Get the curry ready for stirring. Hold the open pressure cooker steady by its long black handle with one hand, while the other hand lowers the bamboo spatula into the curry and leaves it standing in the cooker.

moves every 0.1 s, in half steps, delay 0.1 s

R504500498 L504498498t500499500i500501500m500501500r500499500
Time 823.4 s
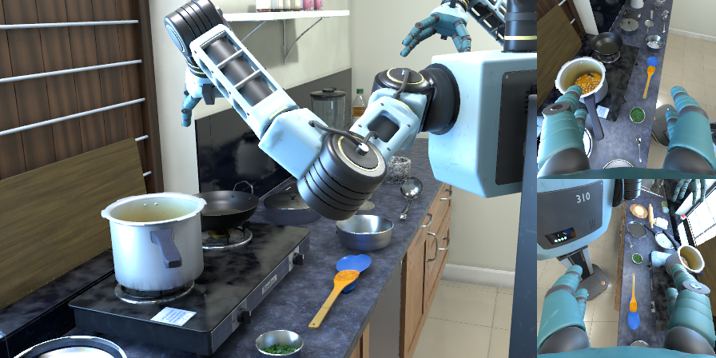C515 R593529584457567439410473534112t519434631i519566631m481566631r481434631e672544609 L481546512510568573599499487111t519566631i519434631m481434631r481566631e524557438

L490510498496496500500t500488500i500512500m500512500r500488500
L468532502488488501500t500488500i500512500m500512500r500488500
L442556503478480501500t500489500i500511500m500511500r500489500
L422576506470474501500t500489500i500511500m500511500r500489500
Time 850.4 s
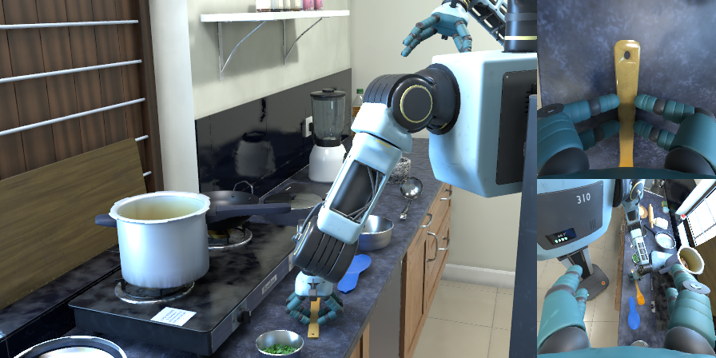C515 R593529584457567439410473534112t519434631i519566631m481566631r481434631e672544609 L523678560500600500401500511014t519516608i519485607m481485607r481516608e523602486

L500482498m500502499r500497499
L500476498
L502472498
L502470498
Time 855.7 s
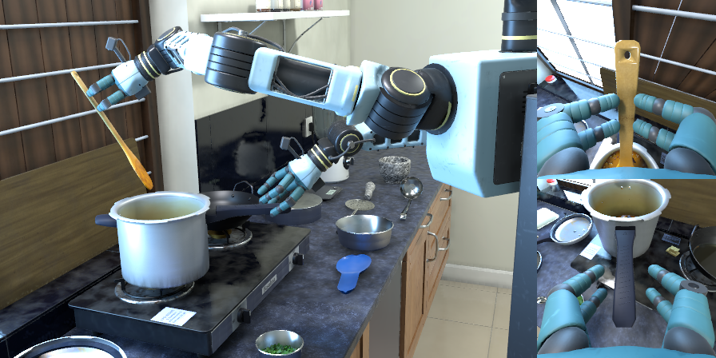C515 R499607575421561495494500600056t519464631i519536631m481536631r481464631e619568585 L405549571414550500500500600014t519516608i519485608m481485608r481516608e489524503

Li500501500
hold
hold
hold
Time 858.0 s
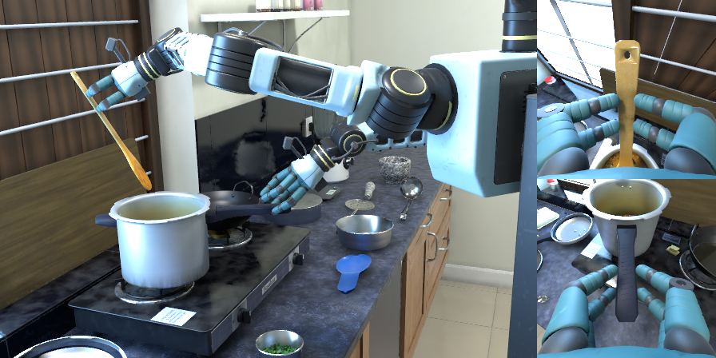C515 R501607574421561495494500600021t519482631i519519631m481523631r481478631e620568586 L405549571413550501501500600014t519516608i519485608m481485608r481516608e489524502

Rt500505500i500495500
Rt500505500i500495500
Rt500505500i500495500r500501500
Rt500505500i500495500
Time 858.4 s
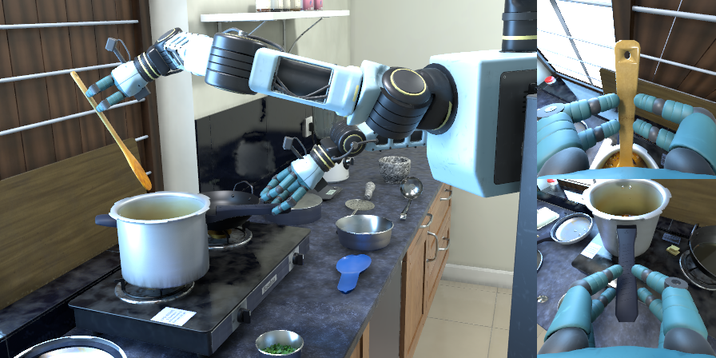C515 R501607574421561495494500600009t519489631i519514631m481523631r481477631e620568586 L405549571413550501501500600014t519516608i519485608m481485608r481516608e489524502

Rt500505500i500495500 L508504498500500502500
Rt500504500i500495500 L516528495501500514500e500502490
Ri500495500m500499500 L528556495499500528500i500502499e497510482
Rt500503498i500495498m500494498r500506498 L536584494500500538500e497510486
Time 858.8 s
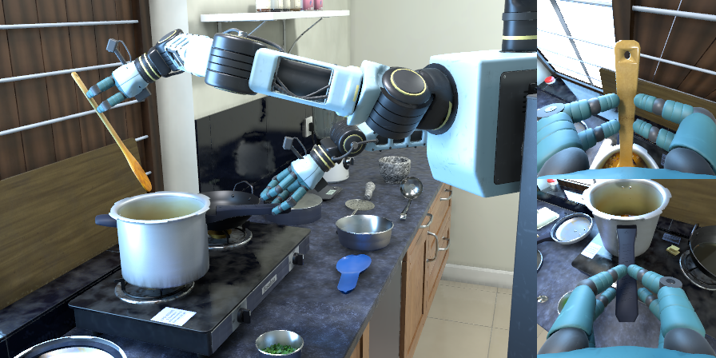C515 R501607574421561495494500600000t519494631i519509631m481523631r481477631e620568586 L406550571412548501501500600014t519516608i519485608m481485608r481516608e489525502

Rt500504498i500494497m500492498r500508498 L542602494500500540500e498508502
Rt500503498i500496497m500494498r500506498 L540612496500502538500e501500526
Rm500495499r500505499 L536616496501502530500e504496548
Ri500496498 L526612497501502522500e507498566
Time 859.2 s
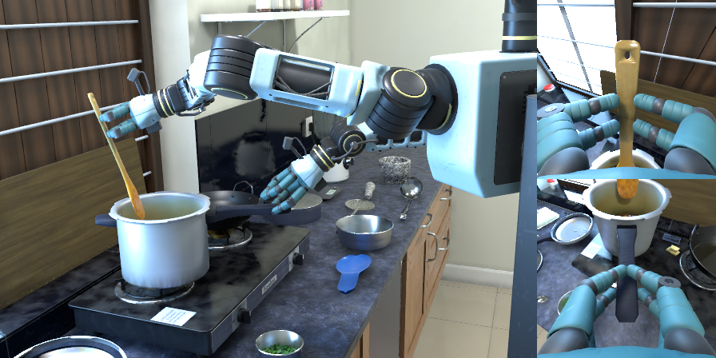C515 R500607574421561495494500600000t519495631i519507631m481522631r481479631e620569586 L411564570404530500500500600014t519516608i519485608m481485608r481516608e488526501

L518604497501500514500e512498576
L510590498e512506576
L506576498e511510568
Rt500502499i500497499 L504562496e511512556
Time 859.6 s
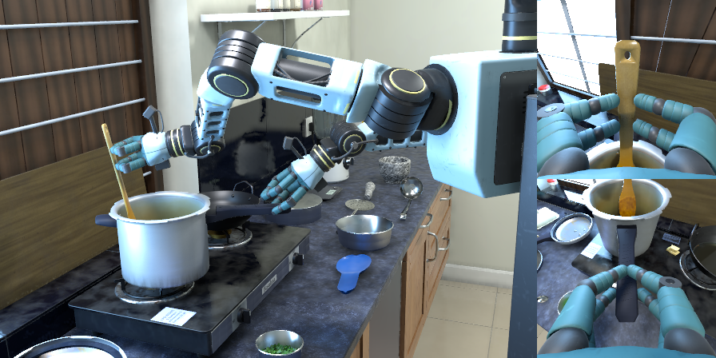C515 R500607574421561495494500600000t519495630i519508631m481522631r481478631e620569586 L413580570402519501501500600014t519516608i519485608m481485608r481516608e490525511

L504548498m500502499e508514544
Le505510530
L502516498
L502504498
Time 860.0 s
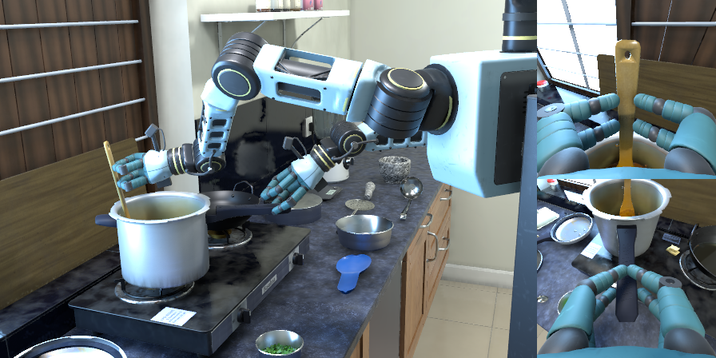C515 R501607574421561495494500600000t519495630i519508631m481522631r481478631e620569586 L413589570402519501501500600014t519516608i519485608m481485608r481516608e491527517

hold
hold
hold
hold
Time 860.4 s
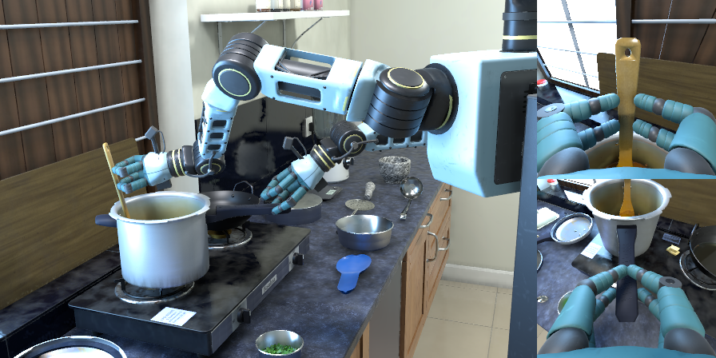C515 R501607574421561495494500600000t519495630i519508631m481522631r481479631e620568586 L413590570402519501501500600014t519516608i519485608m481484608r481516608e491527518

hold
hold
hold
hold
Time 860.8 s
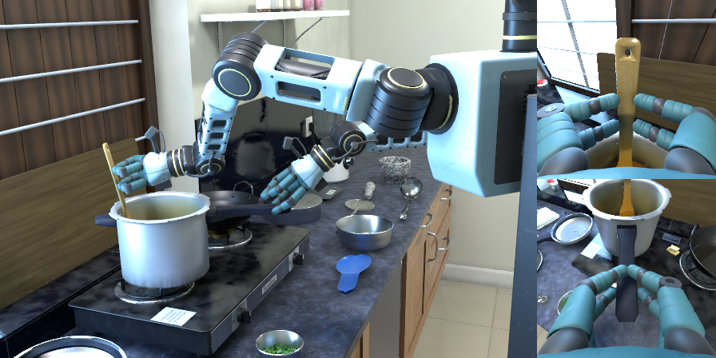C515 R501607574421561495494500600000t519495630i519508631m481522631r481479631e620568586 L413590570402519501501500600014t519516608i519485608m481484608r481516608e491527518

hold
hold
hold
hold
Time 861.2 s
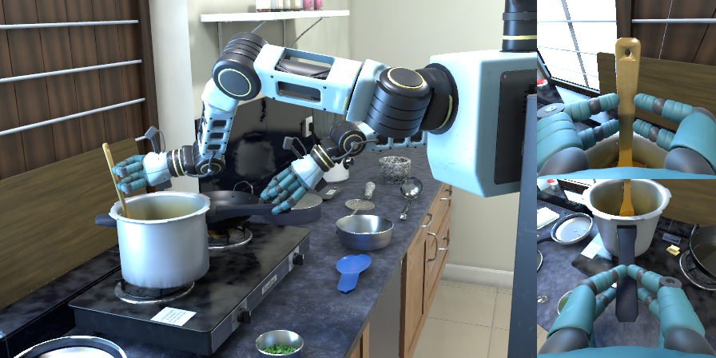C515 R501607574421561495494500600000t519495630i519508631m481522631r481479631e620568586 L413590570402519501501500600014t519516608i519485608m481484608r481516608e491527518

hold
hold
Lt500498499
hold
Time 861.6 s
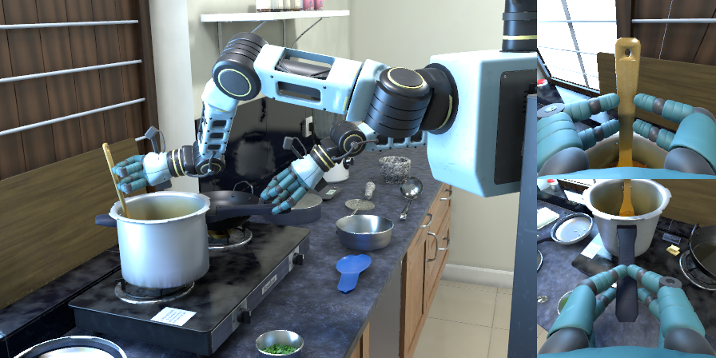C515 R501607574421561495494500600000t519495630i519508631m481522631r481479631e620568586 L413590570402519501501500600014t519516608i519485608m481484608r481516608e491527518

hold
hold
hold
hold
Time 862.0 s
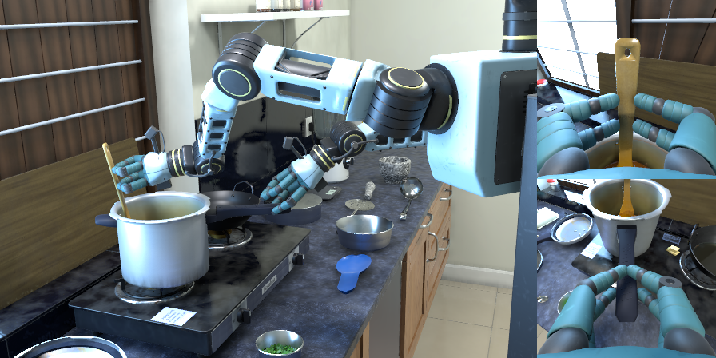C515 R501607574421561495494500600000t519495630i519508631m481522631r481479631e620568586 L413590570402519501501500600014t519515608i519485608m481484608r481516608e491527518

hold
hold
hold
hold
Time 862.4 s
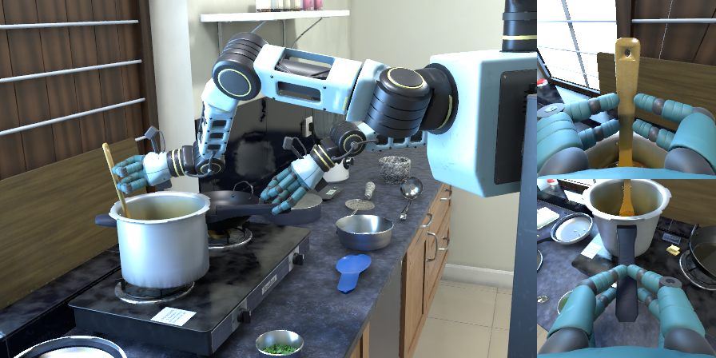C515 R501607574421561495494500600000t519495630i519508631m481522631r481479631e620568586 L413590570402519501501500600014t519515608i519485608m481484608r481516608e491527518

hold
hold
hold
hold
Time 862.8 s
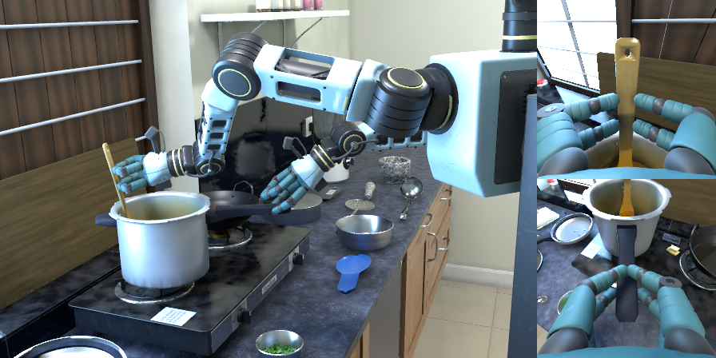C515 R501607574421561495494500600000t519495630i519508631m481522631r481479631e620568586 L413590570402520501501500600014t519515608i519485608m481484608r481516608e491527518

hold
hold
hold
hold
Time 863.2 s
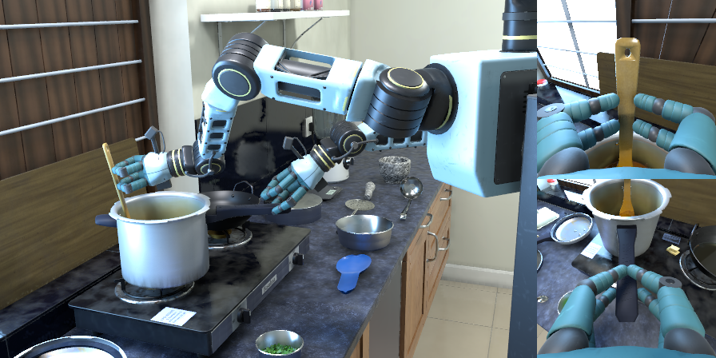C515 R501607574421561495494500600000t519495630i519508631m481522631r481479631e620568586 L413590570402519501501500600014t519515608i519485608m481484608r481516608e491527518

hold
hold
hold
Li500502498m500503498r500498499
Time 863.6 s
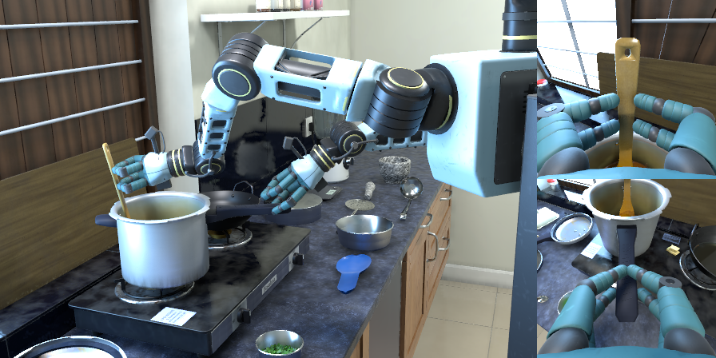C515 R501607574421561495494500600000t519495630i519508631m481522631r481479631e620568586 L413590570402519501501500600014t519515608i519485608m481484608r481516608e491527518

hold
hold
hold
hold
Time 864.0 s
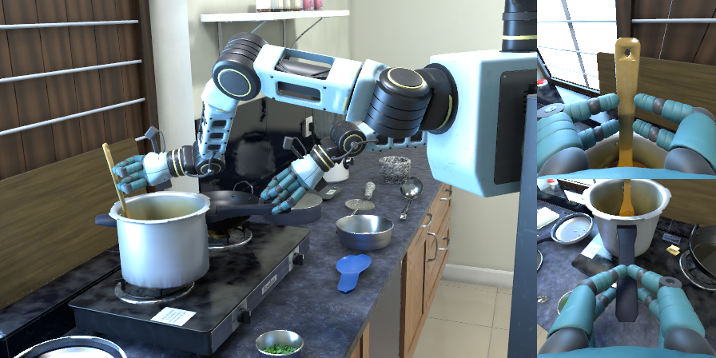C515 R501607574421561495494500600000t519495630i519508631m481522631r481479631e620568586 L413590570402519501501500600014t519515608i519485608m481484608r481516608e491527518

hold
hold
hold
hold
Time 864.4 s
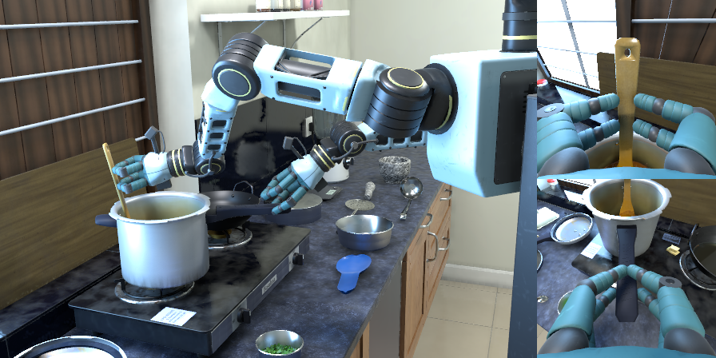C515 R501607574421561495494500600000t519495630i519508631m481522631r481479631e620568586 L413590570402519501501500600014t519515608i519485608m481484608r481516608e491527518

hold
hold
hold
hold
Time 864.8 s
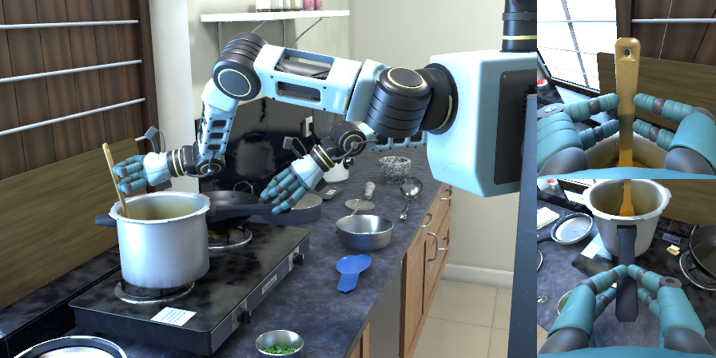C515 R501607574421561495494500600000t519495630i519508631m481522631r481479631e620568586 L413590570402519501501500600014t519515608i519485608m481484608r481516608e491527518

Lr500498500
Lt500499499i500501499m500501499r500499499
Lt500501500i500499500m500499500r500501500e505498512
Lt500503500i500497500m500497500r500503500
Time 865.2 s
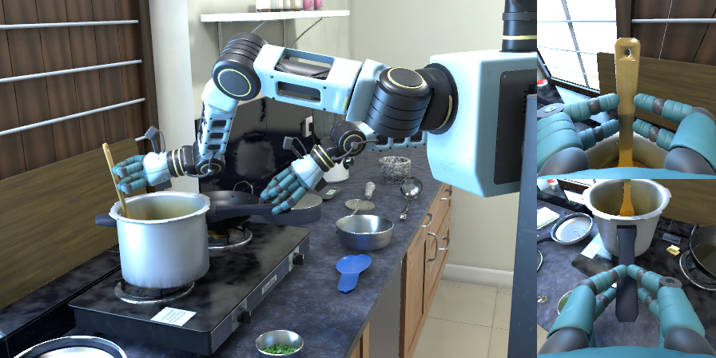C515 R501607574421561495494500600000t519495630i519508631m481522631r481479631e620568586 L413590570402519501501500600014t519515608i519485608m481484608r481516608e491527518

Lt500505500i500495500m500495500r500505500
Lt500511504i500489504m500489504r500511504
Rt500501500 Li500490504
Rt500501500 Lt500507503
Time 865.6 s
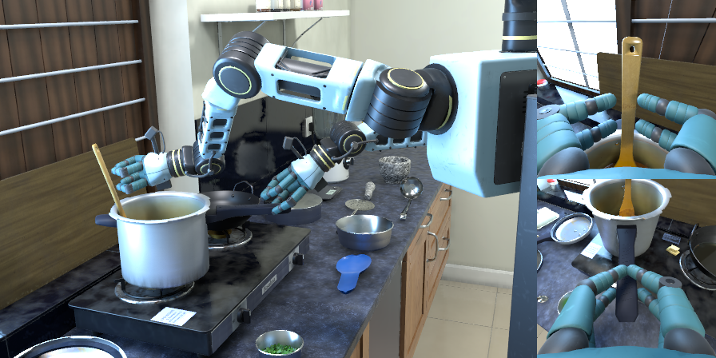C515 R501607574421561495494500600000t519495630i519508631m481522631r481478631e620568586 L413590570402519501501500600025t519521609i519480609m481479609r481521609e492526519

Rt500501499 L504496500i500496502m500496502
Rt500502499 Lm500498501r500502501
hold
hold
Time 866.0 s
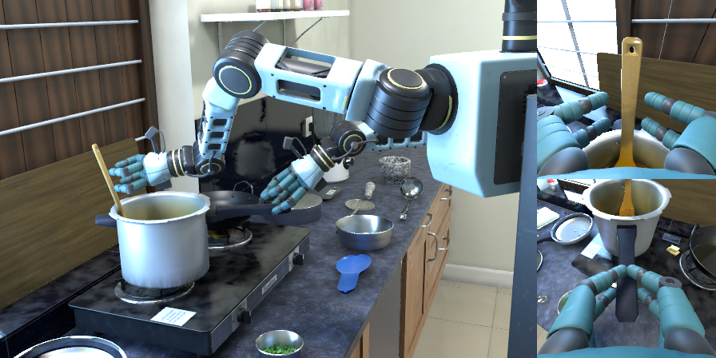C515 R501607574421561495494500600000t519494630i519508631m481522631r481479631e620568586 L413590570402519501501500600039t519528612i519472612m481472612r481527612e492526519

Le505498512
hold
hold
hold
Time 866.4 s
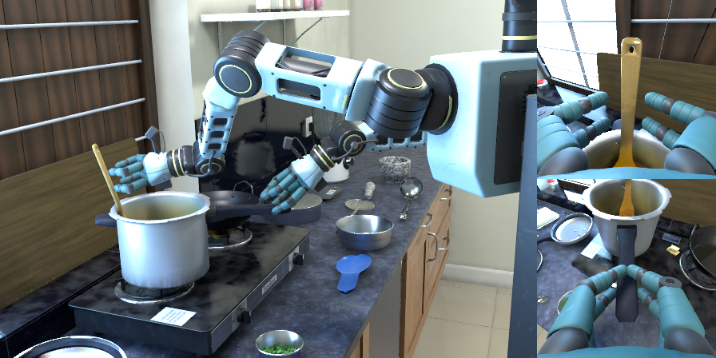C515 R501607574421561495494500600000t519494631i519508631m481522631r481479631e620568586 L413590570402519501501500600039t519528612i519472612m481472612r481528612e492526520

hold
L516492497
L534486498
L556472497500500498500
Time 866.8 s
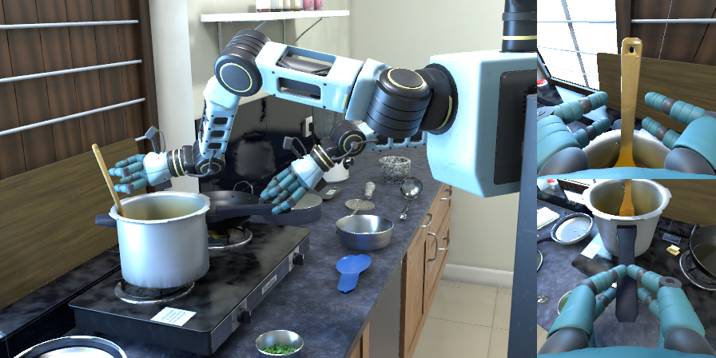C515 R500607574421561495494500600000t519494631i519508631m481522631r481479631e620568586 L413590570402519501501500600039t519528612i519472612m481472612r481528612e492525520

L570456497500500492500
L574436496499500486500
L568420497499500480500
L560412499501500476500
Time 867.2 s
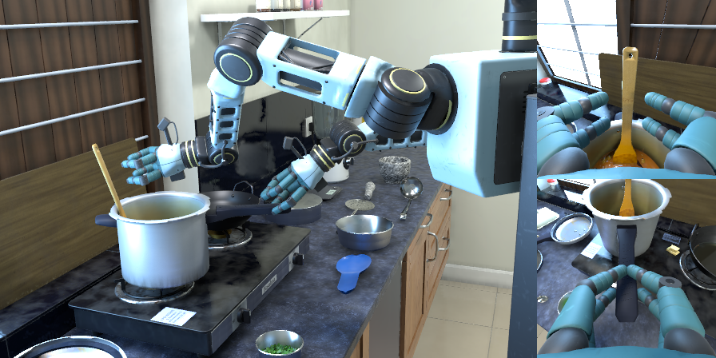C515 R501607574421561495494500600000t519494631i519508631m481522631r481478631e620568586 L422584570403523501501500600039t519528612i519472612m481472612r481528612e493519516

L552414497501500474500
L538432498499500478500
Rt500503499 L524456499
Ri500496498
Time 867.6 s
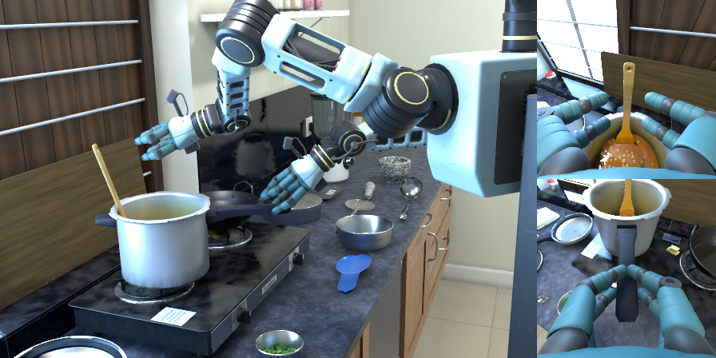C515 R501607574421561495494500600000t519494631i519508631m481522631r481479631e620568586 L430572570406535502502500600039t519528612i519472612m481472612r481528612e495511506

L508490500500498498500
Rt500502499
L504496498
Ri500497499
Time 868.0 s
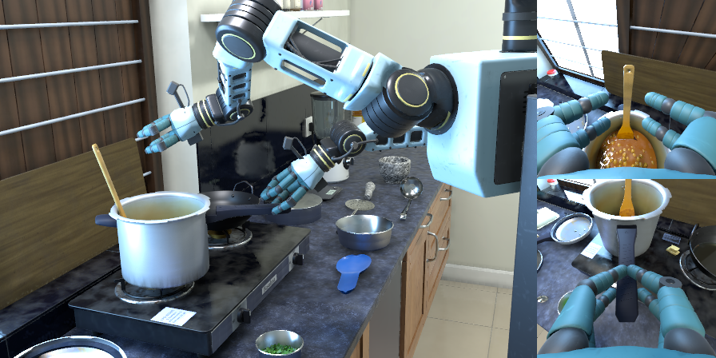C515 R501607574421561495494500600000t519495631i519508630m481522631r481479631e620568586 L432570570407538501501500600039t519528612i519472612m481472612r481528612e495509505

hold
hold
L504496498
hold
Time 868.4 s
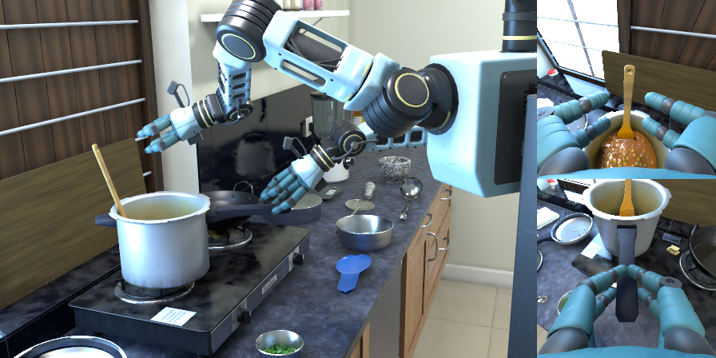C515 R501607574421561495494500600000t519495630i519508631m481522631r481479631e620568586 L432570570407538501501500600039t519528612i519472612m481472612r481528612e495509505

hold
hold
hold
hold
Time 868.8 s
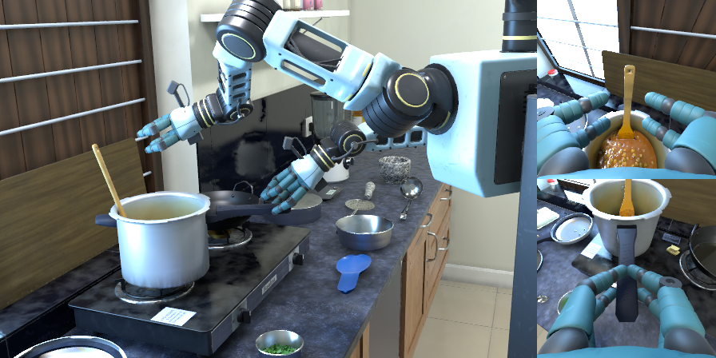C515 R501607574421561495494500600000t519495630i519508631m481522631r481479631e620568586 L432570570407538501501500600039t519528612i519472612m481472612r481528612e495509505

hold
hold
hold
hold
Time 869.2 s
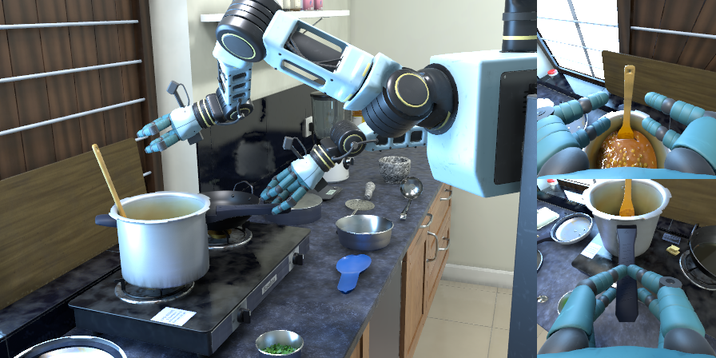C515 R501607574421561495494500600000t519495630i519508631m481522631r481479631e620568586 L432570570407538501501500600039t519528612i519472612m481472612r481528612e495509505

hold
hold
hold
hold
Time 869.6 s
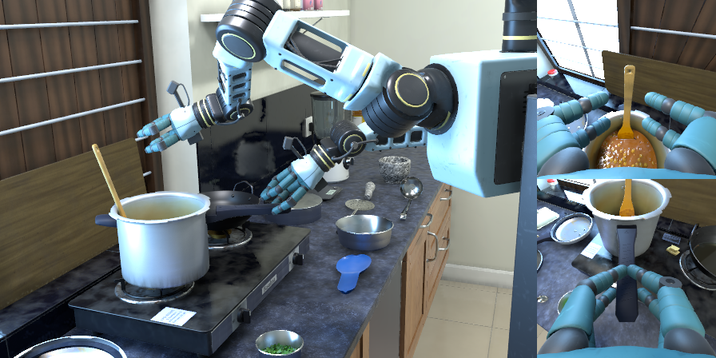C515 R501607574421561495494500600000t519495630i519508631m481522631r481479631e620568586 L432570570407538501501500600039t519528612i519472612m481472612r481528612e495509505

hold
hold
hold
hold
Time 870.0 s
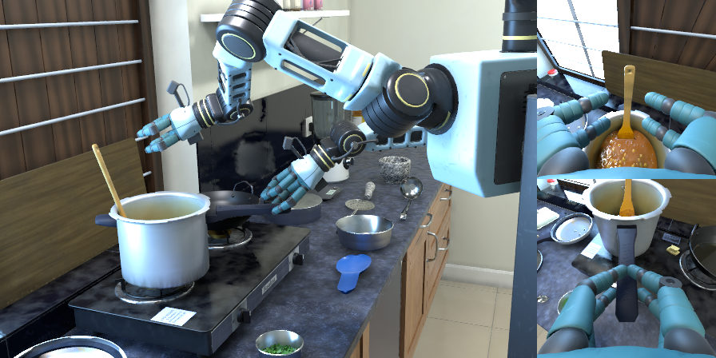C515 R501607574421561495494500600000t519495630i519508631m481522631r481479631e620568586 L432570570407537501501500600039t519528612i519472612m481472612r481528612e495509505

hold
hold
hold
hold
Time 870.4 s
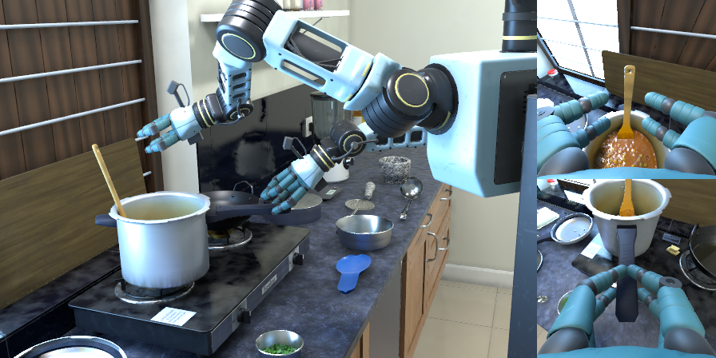C515 R501607574421561495494500600000t519495630i519508631m481522631r481479631e620568586 L432570570407537501501500600039t519528612i519472612m481472612r481528612e495509505

hold
Lt500505506i500495506m500495506r500505506
Lt500517515i500483515m500483515r500517515
Lt500529518i500470518m500470518r500530518
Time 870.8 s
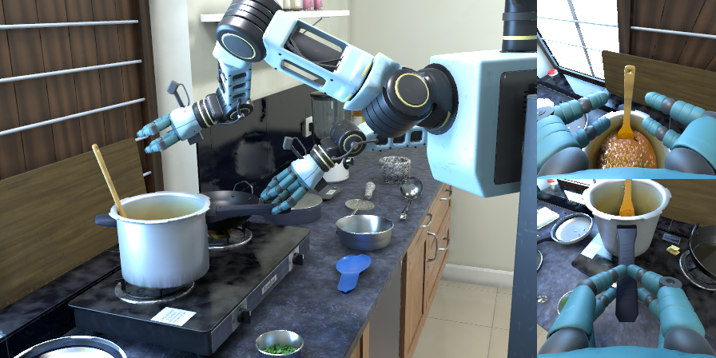C515 R501607574421561495494500600000t519495630i519508631m481522631r481479631e620568586 L432570570407537501501500600042t519529614i519471614m481471614r481529614e495509505

Lt500528512i500472513m500472513r500528513
Lt500520504
Li500488501m500488501r500512501
hold
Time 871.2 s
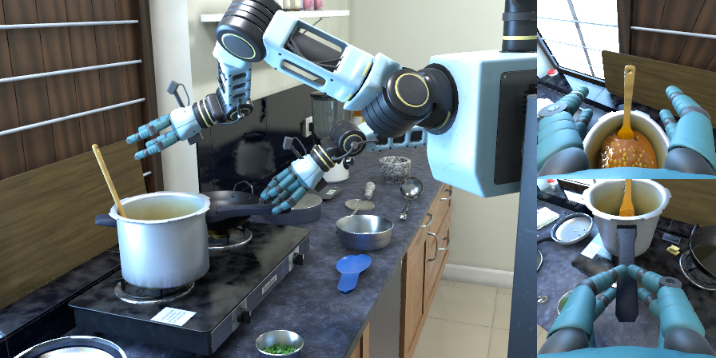C515 R501607574421561495494500600000t519495630i519508631m481522631r481479631e620568586 L432570570407538501501500600105t519562632i519441632m481441631r481559632e495509505

Li500496499r500504499
hold
Rt500501500i500497499m500496499r500504499 Lt500493500i500507500m500507500r500493500
Rt500491502i500507501m500502500r500498500 Lt500488500i500512500m500512500r500488500
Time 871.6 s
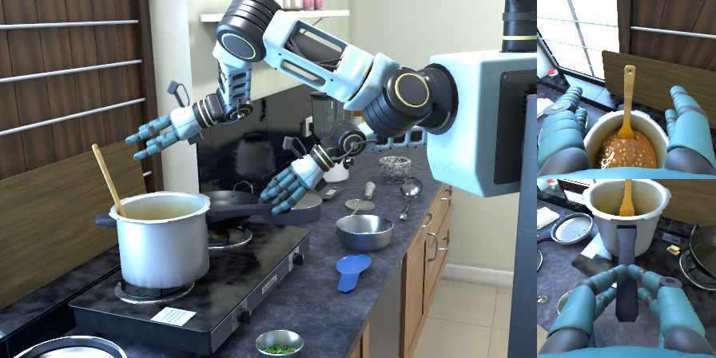C515 R501607574421561495494500600000t519495630i519508631m481522631r481479631e620568586 L432570570407537501501500600111t519566631i519434631m481434631r481566631e495509505

Rt500476502i500523502m500512501r500487501 Li500512500r500488500
Rt500466500i500532500m500518500r500481500 Lt500490499i500511499m500510499r500489499
Lt500490499i500511499m500510499r500489499
Lt500489500i500511500m500511500r500489500
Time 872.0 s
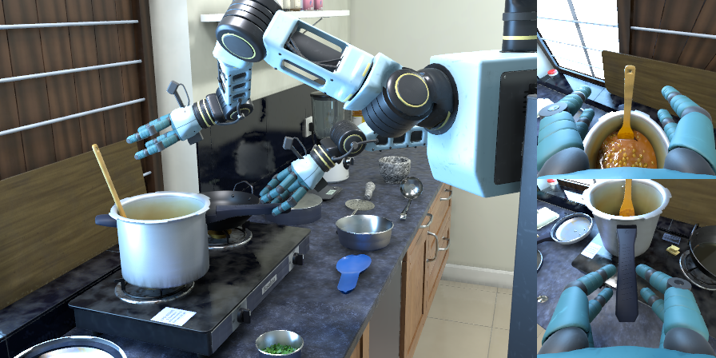C515 R501607574421561495494500600037t519473633i519526633m481531632r481469632e620568586 L432570570407537501501500600089t519553631i519447631m481446632r481553631e495509505

Lt500488500i500512500m500512500r500488500
Rm500502500 Lt500495500i500506500m500511500r500495500
Lt500495500i500505500m500504500r500495500
Lt500496500i500504500m500504500r500496500
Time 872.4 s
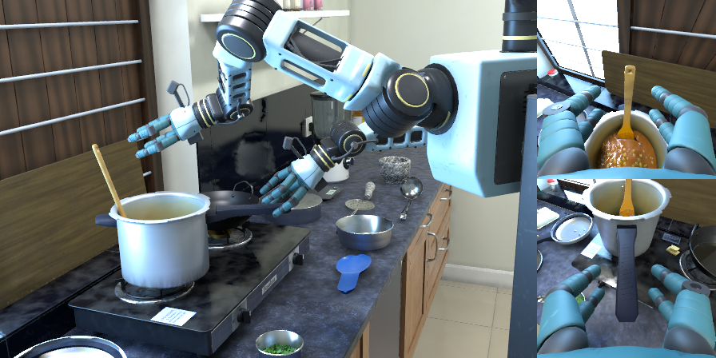C515 R501607574421561495494500600065t519459631i519540631m481540631r481460631e620568586 L432570570407537501501500600064t519540631i519460631m481459631r481541631e495509505

Lt500493499i500511499m500509499r500489499
Lt500499500i500501500m500501500r500499500
Lt500492499i500513498m500513498r500488498
Lt500502500i500498500m500498500r500502500
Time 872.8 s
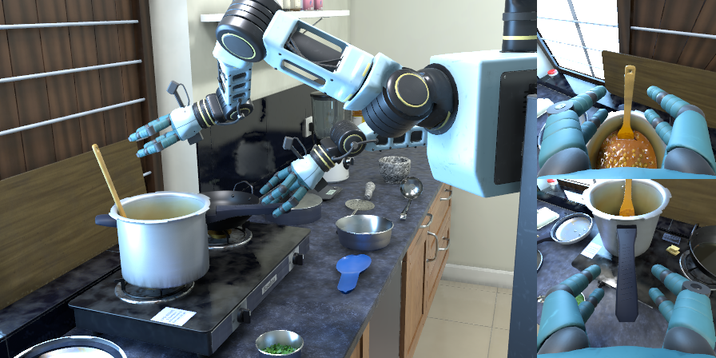C515 R501607574421561495494500600065t519459631i519541631m481541631r481459631e620568586 L432570570407537501501500600052t519534631i519466631m481466631r481534631e495509505

R508492498 L504504502
R526472501 L509528512502498496500t500504501i500494501
R548448506500502500500 L517554523504496492500
R571424517502502500500 L540578532503492482500
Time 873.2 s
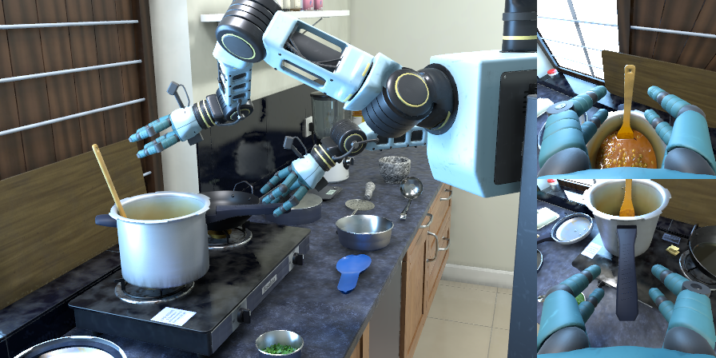C515 R501606574421561496494500600065t519459631i519541631m481541631r481459631e621568587 L432571570407538501501500600054t519536631i519466631m481465631r481535631e495510506

R587408528504504502500 L568586535505492472500
R598402543508506504500 L597578527504494462500
R605406553508510504500 L621562518504496456500
R613420561508516500500 L638542505504496452500
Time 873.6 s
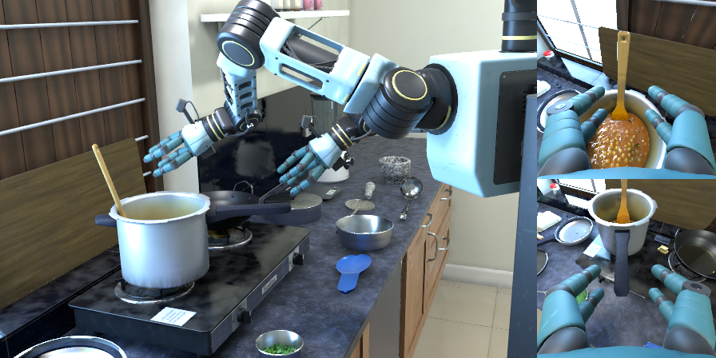C515 R513594578421561498496498600065t519459631i519541631m481541631r481459631e631565596 L440583576413549498496498600055t519536631i519464631m481464631r481536631e495513513

R619444562504522498500 L646528497501498448500
R621476558500528492500 L650514491501498448500
R617506552494532490500 L652508487501500448500
R602528541489534489500 L652506487501500448500
